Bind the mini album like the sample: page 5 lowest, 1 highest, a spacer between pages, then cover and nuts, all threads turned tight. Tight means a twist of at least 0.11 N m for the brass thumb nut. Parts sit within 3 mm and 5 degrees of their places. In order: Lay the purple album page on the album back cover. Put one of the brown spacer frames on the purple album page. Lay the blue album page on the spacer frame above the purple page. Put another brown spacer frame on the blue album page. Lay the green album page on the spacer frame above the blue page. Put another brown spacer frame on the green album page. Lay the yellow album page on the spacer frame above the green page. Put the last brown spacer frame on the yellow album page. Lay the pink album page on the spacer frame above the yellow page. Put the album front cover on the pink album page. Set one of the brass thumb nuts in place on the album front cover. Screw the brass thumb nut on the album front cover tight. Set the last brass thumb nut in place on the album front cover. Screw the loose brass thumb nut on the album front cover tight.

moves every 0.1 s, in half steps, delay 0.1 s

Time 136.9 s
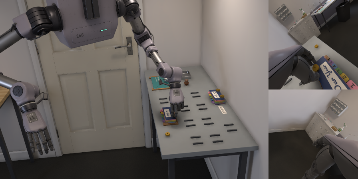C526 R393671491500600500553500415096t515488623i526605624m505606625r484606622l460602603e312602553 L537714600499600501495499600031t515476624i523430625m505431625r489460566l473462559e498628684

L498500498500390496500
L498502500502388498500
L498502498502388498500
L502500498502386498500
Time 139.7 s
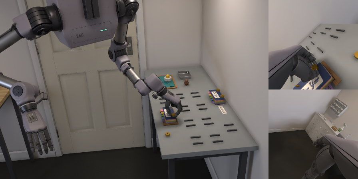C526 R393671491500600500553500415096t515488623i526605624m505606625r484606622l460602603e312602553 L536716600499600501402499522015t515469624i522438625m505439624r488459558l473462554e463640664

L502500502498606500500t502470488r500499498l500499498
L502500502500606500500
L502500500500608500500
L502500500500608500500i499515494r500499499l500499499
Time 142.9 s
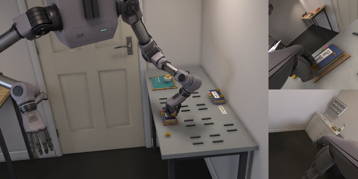C526 R393671491500600500553500415096t515488623i526605624m505606625r484606622l460602603e312602553 L536716600500600500600500501016t515468624i522437625m505438625r488457555l472460551e511643654

Lt501500500m500499500
Lt501500500i500499500
Li500499500m500499500
Lt500500499i500499500m500499500
Lt500504499i500496500m500496499r500500501
Lt499507499i500495500m500493499r500502505l500501504
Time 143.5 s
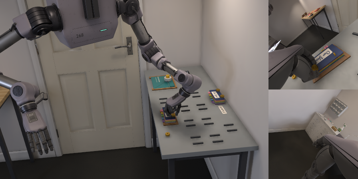C526 R393671491500600500553500415096t515488623i526605624m505606625r484606622l460602603e312602553 L536716600500600500600500501021t516471624i522435625m505436625r488457555l472460551e511643654

Lt499506500m500494500r500501505l501502505
Lt499503501m500498501r500501505l501502506
Lt499500501r500501505l500501504
Lr500501505l500501503
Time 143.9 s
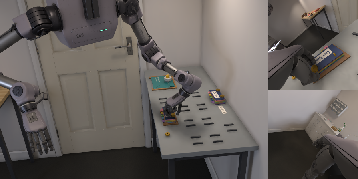C526 R393671491500600500553500415096t515488623i526605624m505606625r484606622l460602603e312602553 L536716600500600500600500501033t516477624i523430625m505429625r488458561l473462556e511643654

hold
Ll500500501
hold
hold
L500494500500484500500
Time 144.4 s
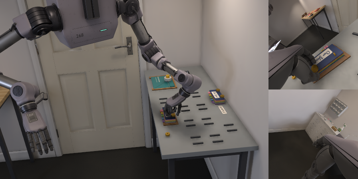C526 R393671491500600500553500415096t515488623i526605624m505606625r484606622l460602603e312602553 L536716600500600500600500501031t515476625i523430625m505430625r489459566l473462559e511643654

L500490500500466500500r500501501
L502490502500450500500
L500496500500442500500
L500504500500446500500
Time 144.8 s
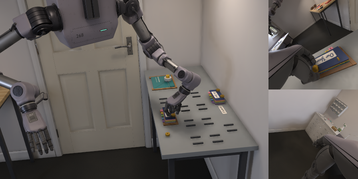C526 R393671491500600500553500415096t515488623i526605624m505606625r484606622l460602603e312602553 L536714600500600500597500526031t515476625i523430625m505430625r489460566l473462559e514639660

L500508500498454500500t500497500i500501500m500501500
L500506500498472500500t500494500i500504500m500505500
L500504502t500491500i499508500m500508500
Lt500495500i499510500m500507500
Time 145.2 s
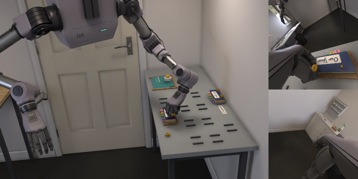C526 R393671491500600500553500415096t515488623i526605624m505606625r484606622l460602603e312602553 L536715600500600500586500551025t515472625i522433625m505433625r489460567l473462559e515634668

L500502500500504500500t500495500i500504500m500505500
L500502500500518500500t501492498i500501499m500502499r500500499
L500502500500534500500t502479493i499507497m500508496r500500497l500500498
L500502500500546500500t503469486i499514494m500513493
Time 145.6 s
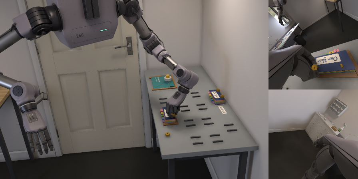C526 R393671491500600500553500415096t515488623i526605624m505606625r484606622l460602603e312602553 L536715600500600500590500544018t515469625i522436625m505437625r489460566l473462559e514635667

L498502500500552500500t503468485i499516494m500515493r500500497l500500497
L498502500500552500500t503471488m500514494r500500497
L498502502502548500500t503469487i498519494m500514494r500500497l500500498
L498500502502532500500t502469486r500500497l500500498
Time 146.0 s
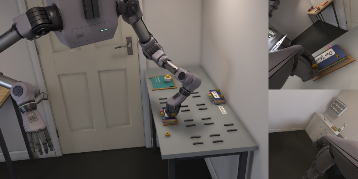C526 R393671491500600500553500415096t515488623i526605624m505606625r484606622l460602603e312602553 L537716600500600499599500511015t517467624i522435625m505440624r489460562l473462556e513640658

L498500504502514500500m500511495r500500497l500500498
Lt500469485l500499498
Lr500499498l500499498
Lt499476490i499515495m500509496
Lt500492498i500505499m500503499r500500501l500501500
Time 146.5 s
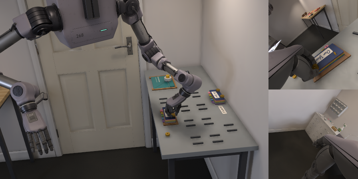C526 R393671491500600500553500415096t515488623i526605624m505606625r484606622l460602603e312602553 L536716600500600500600500501014t518467624i522435625m505440624r489460558l473462553e511643654

Lt500501500i500499500m500499500l500501501
hold
Li500499500m500499500l500500501
Lt499500500i500499500m500499500
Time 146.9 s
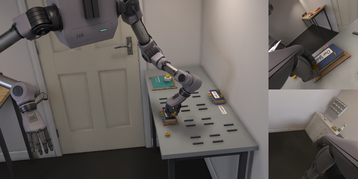C526 R393671491500600500553500415096t515488623i526605624m505606625r484606622l460602603e312602553 L536716600500600500600500501019t518470624i522434626m505439625r489460559l473462554e511643654

Lt500502500i500497500m500497500
Lt499507500i501494500m500492500r500500502l500500502
Lt498508500i500496500m500491500r500500504l500500503
Lt498505500i500499500m500494500r500500505l500500504
Lt498501500m500499501r500500504l500500503
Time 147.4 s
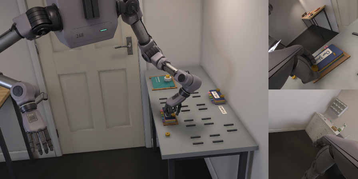C526 R393671491500600500553500415096t515488623i526605624m505606625r484606622l460602603e312602553 L536716600500600500600500501031t517476624i523429626m505431625r489460561l473462556e511643654

Lt499499500i500501500r500500503l500500502
Li500501500m500501500
Ll500500501
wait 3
L498482498500496500500t500501500i500499500m500499500
